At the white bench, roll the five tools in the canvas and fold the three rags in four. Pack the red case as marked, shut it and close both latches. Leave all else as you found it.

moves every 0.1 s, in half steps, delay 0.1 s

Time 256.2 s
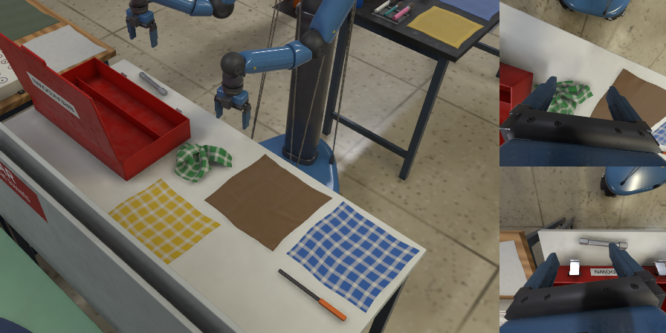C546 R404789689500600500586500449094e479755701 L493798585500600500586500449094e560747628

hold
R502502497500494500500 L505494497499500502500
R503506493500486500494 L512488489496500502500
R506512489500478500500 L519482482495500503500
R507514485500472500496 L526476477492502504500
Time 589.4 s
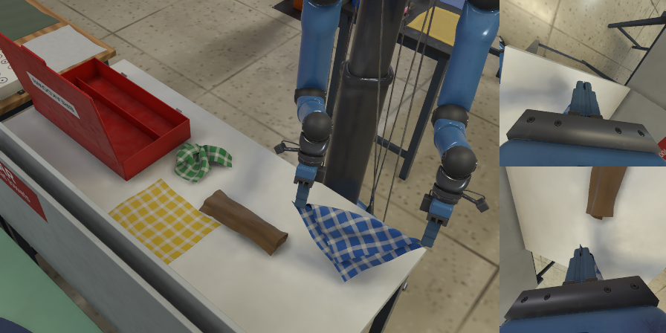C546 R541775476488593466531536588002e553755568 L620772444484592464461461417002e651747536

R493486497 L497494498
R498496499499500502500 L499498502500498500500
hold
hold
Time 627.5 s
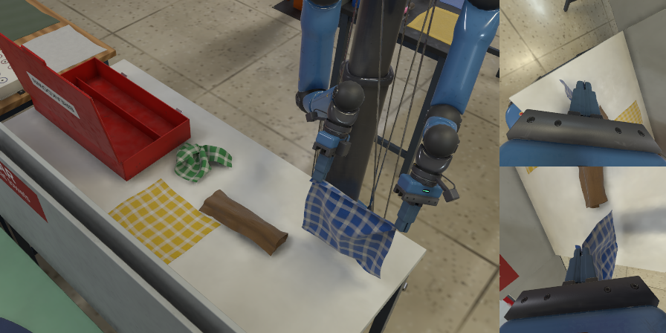C546 R552756482474588460560547565003e555755566 L598753441474588460406467488002e642741527

hold
hold
hold
hold
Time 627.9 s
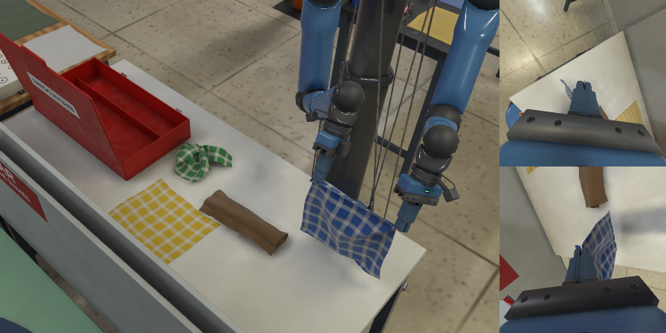C546 R552756482474588460560547565003e555755566 L598753441474588460406467488002e642741527

hold
R497510498503500500500 L498510496501500498500
R492524494504500498500 L495522493504500498500
R492532494505502497500 L495532493505500497500
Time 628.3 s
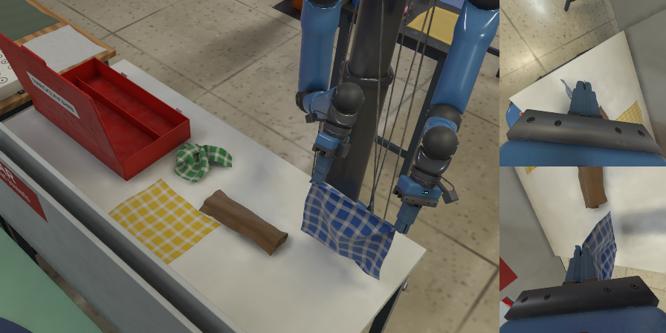C546 R551757481475588461560546565003e555755566 L598755440475589461406468488002e642741527

R497536498505502497500 L497536498505500497500
R508532512507500498500 L510532510505500497500
R522526527505500497500 L524524527504500495500
R531522535504500498500 L531522535502500497500
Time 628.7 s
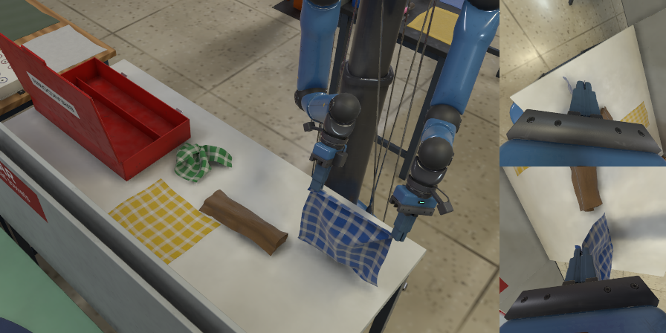C546 R552765482477591465562542567003e554755568 L599762441477591465405471486002e642742527

R531522535504500498500 L531522535504500498500
R528526532505500497500 L529526531505500497500
R525530530507500495500 L524530527507500495500
R523532529508500493500 L523534526508502493500
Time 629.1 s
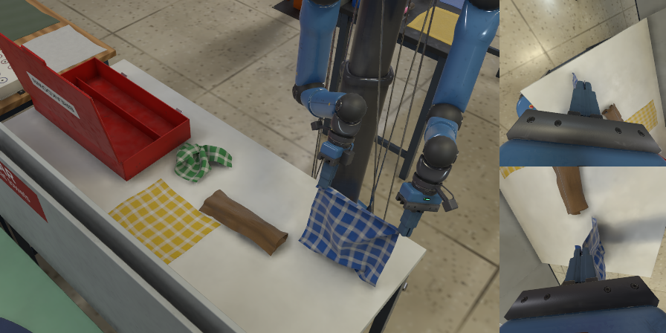C546 R559770490479592468563538568003e553755575 L605768449479592468405473485002e646746534

R522534527509500495500 L524534527508502493500
R523534526508500496500 L524532527507502495500
R526532528507500495500 L524534527507502495500
R525532530508500493500 L526534528507502495500
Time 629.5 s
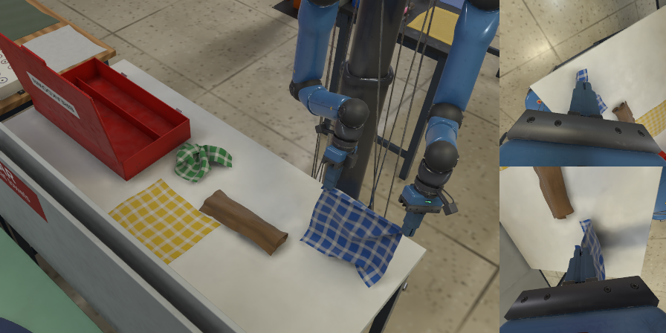C546 R564778495482595474564531570003e551755580 L610776454483595474403478485002e648748538

R523532529508500493500 L526532528507502495500
R523534529507500495500 L524532527508500493500
R524534527508500496500 L523534526508500493500
R524532527509500495500 L524534527507502495500
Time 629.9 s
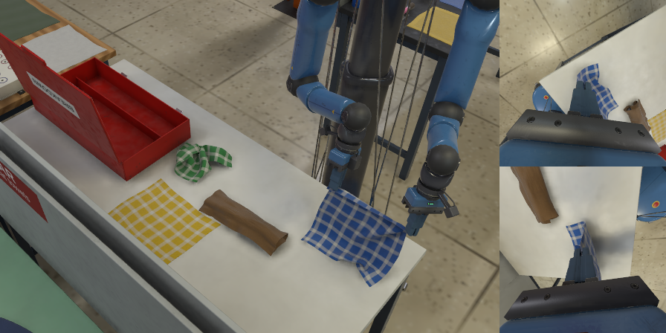C546 R569786502486597479565525572003e548754584 L616783461486597479403483485002e651750543

R523532529508500493500 L526534526507502495500
R523532529507500495500 L526532526508502493500
R524532527507498495500 L524532527508502493500
R523532526508500496500 L523530526505502494500
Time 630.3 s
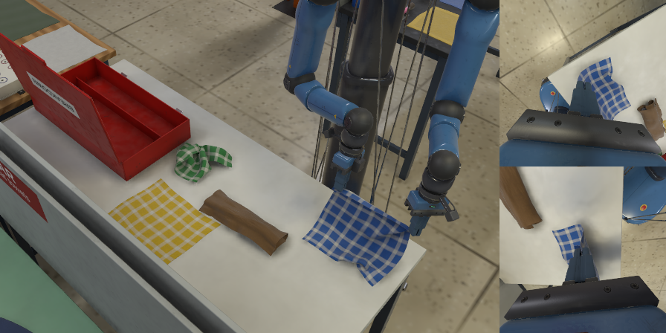C546 R575793508490598484566518573003e546753586 L621791467490598485402488486002e653752548

R520528523508500496500 L521528525505502494500
R515522520505500497500 L516522518505500497500
R512516514504500495500 L513518513504500498500
R507508508 L508508506
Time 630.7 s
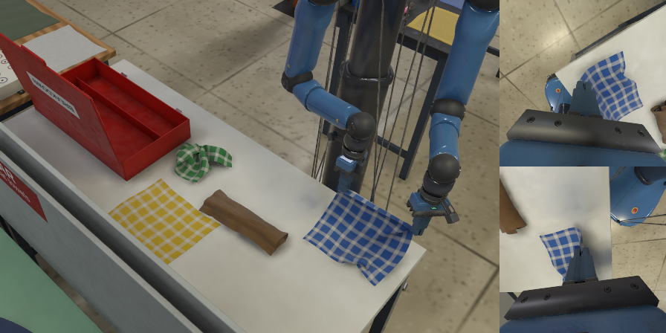C546 R579799513493599489566513574003e544753588 L625797471493599489401492486002e655753552

R502502504 L503502502
hold
hold
R494504495 L495502493501500498500
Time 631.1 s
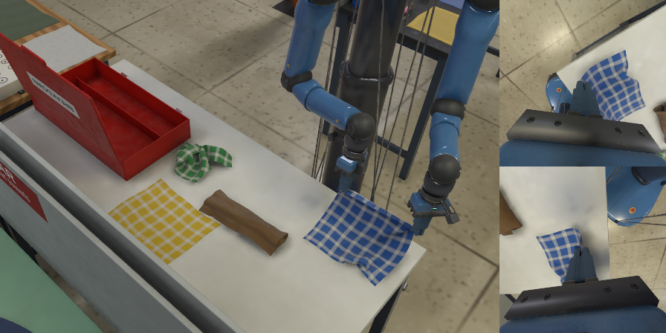C546 R580799513494599490566512574003e544753588 L626797472493599490401492486002e655753553

R489508488503500500500 L487506487
R484512485504500498500 L482508481502500497500
R482514481505500497500 L479510478
R481514479507500498500 L477510477502500497500
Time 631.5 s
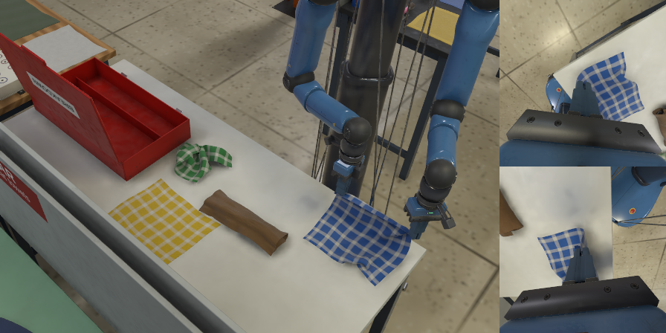C546 R577802511495600492566509574003e546753588 L623799469495599491401494486002e654752549

R481514479507500498500 L479512478
R482516481505500497500 L481514479501500498500
R482518481505500497500 L481518479502502497500
R482520483505500497500 L482520481
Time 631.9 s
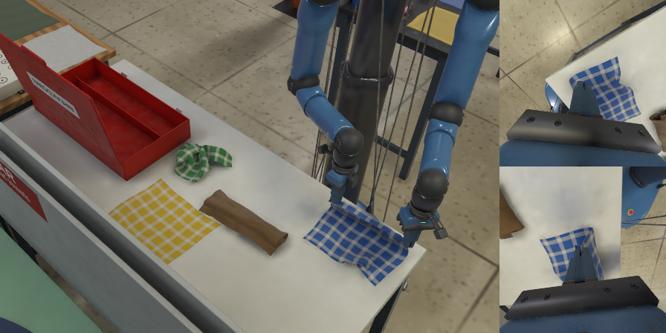C546 R573805506498600497566504575003e549754584 L618802464497600493401496486002e650750543

R484520485507500495500 L482520481501500498500
R484520485507500495500 L482522481501500498500
R484520485507500495500 L482524483503502500500
R485520483507500495500 L484522482503502500500
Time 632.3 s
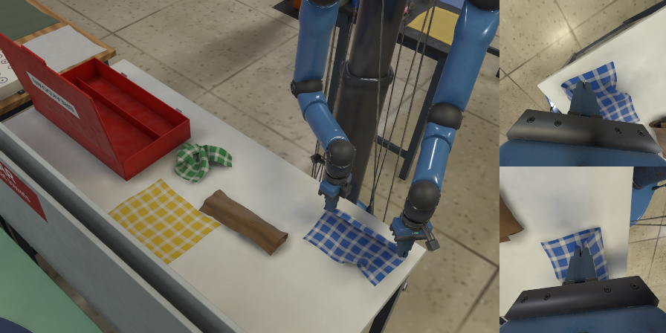C546 R569810502502600502566498575003e552755580 L614807460498600495401497486002e647747537

R485520483507500495500 L484522482501502498500
R485520483507500495500 L482522483501502498500
R484522485507500495500 L482524483501502498500
R486522486507500495500 L484526485501502498500
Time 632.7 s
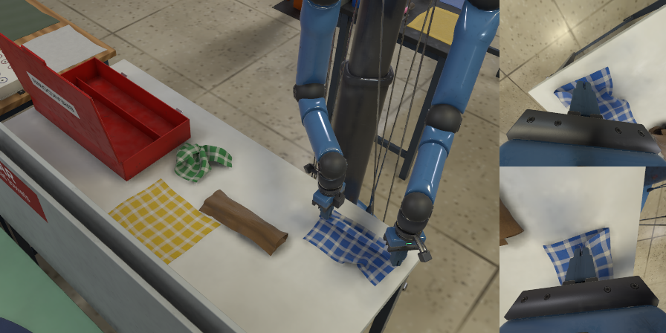C546 R566815499506600507566491574003e553755575 L610813456499600497401498488002e644744531

R487522487508500493500 L486526486501502498500
R487522487508500493500 L487526487501502498500
R489522488508500493500 L487526487501502498500
R489520488508500493500 L487526487
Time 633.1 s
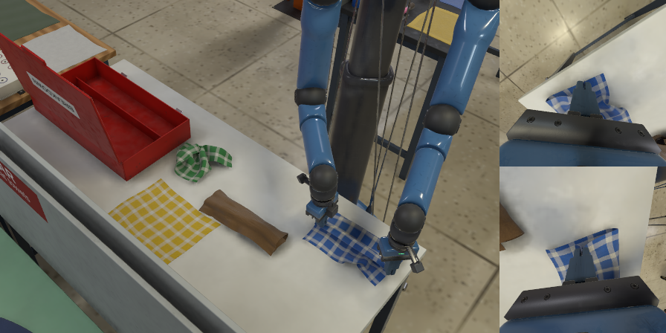C546 R563820496511599513565483574003e554755568 L607819453500600499401500489002e640739525

R490518490508500493500 L489524488503502500500
R492516491507500495500 L490520490
R494512495502500497500 L493514492
R497506498 L497506498
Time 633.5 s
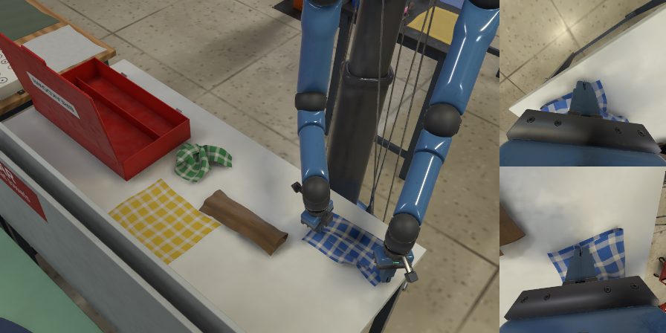C546 R561824493516597518564476573003e553754562 L605824450500600500400500490002e636733517

R500500500500500500500
hold
hold
hold
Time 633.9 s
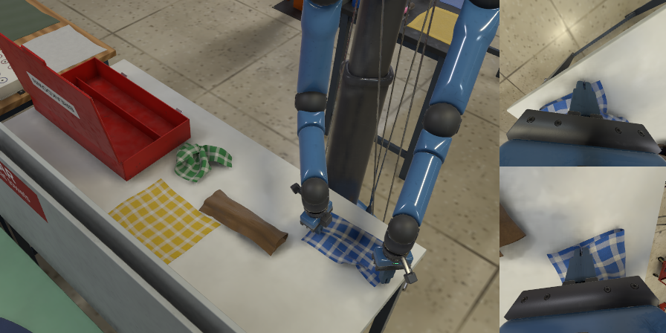C546 R561825493516597518564476573003e553754561 L605824450500600500400500490002e635732516

R502492504499500502500 L503492502
R505482507495500503500 L505480507
R508474512492500507500 L508470512497498500500
R510468513491500508500 L513464516
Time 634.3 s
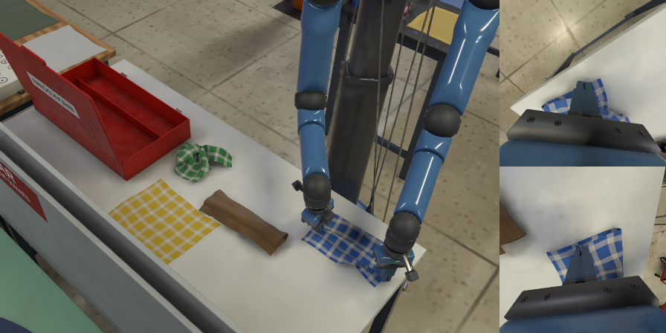C546 R562822494514598516565479573003e553755563 L605822451500600500400500490002e637734518

R510466513491500508500 L513462516499498502500
R510466513491500508500 L512462514499498502500
R508468512490500510500 L512464514497498500500
R510468510491500508500 L512466514497498500500
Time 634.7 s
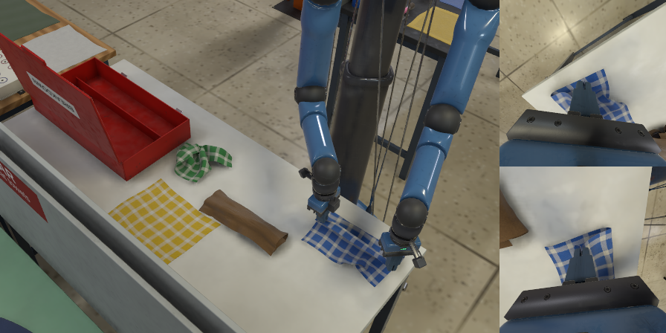C546 R564814497507599508566489574003e554755571 L608813454499600497401499488002e641741526

R510466510491500508500 L513466516498498503500
R510466513489500507500 L514464514498498503500
R510466513489500507500 L514464514496498502500
R508470512491500508500 L512470514
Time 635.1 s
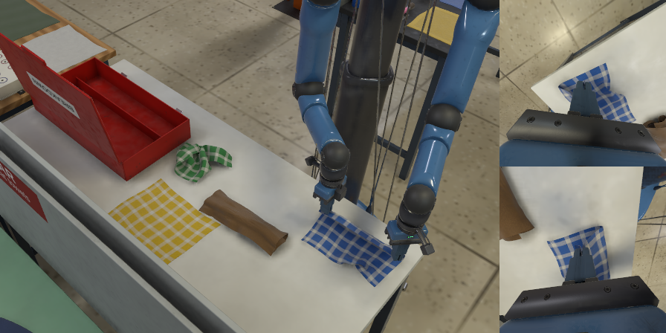C546 R566807500501600500566499575003e553755577 L611805457497600495401496487002e645745533

R503486502 L503488505
R495508493502500497500 L495508493
R488524486508500493500 L488524486501500498500
R485532483511500493500 L485532483504502498500
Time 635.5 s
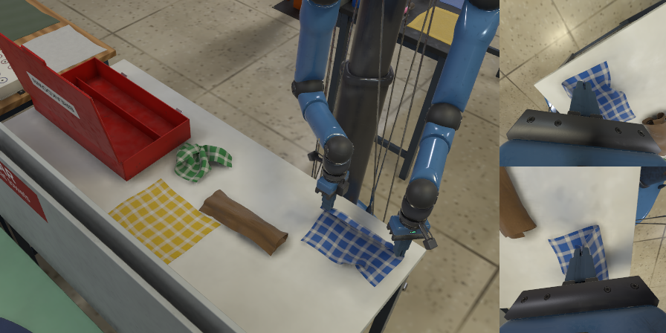C546 R566806500500600499566501575003e552755579 L611804458497600494401496487002e645746535

R485534483511500493500 L484534482504502498500
R487532484509500492500 L485532483502502497500
R488530486509500492500 L487532484501502498500
R487530487509500492500 L486532486501502498500
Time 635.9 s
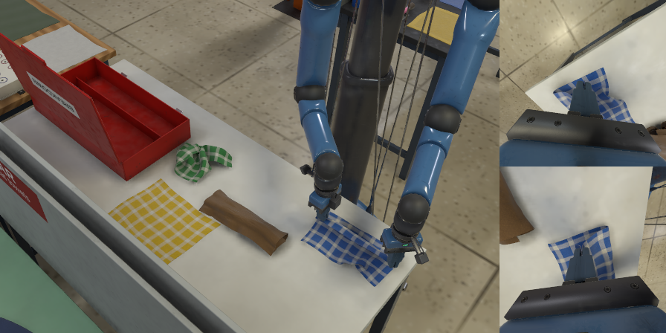C546 R563813496506600507566491575003e553755573 L608812454499600497401499488002e642742528

R487530487509500492500 L486534486501502498500
R487530487509500492500 L487536487503502500500
R489528488508500493500 L489534488503504500500
R490524490508500493500 L489530488
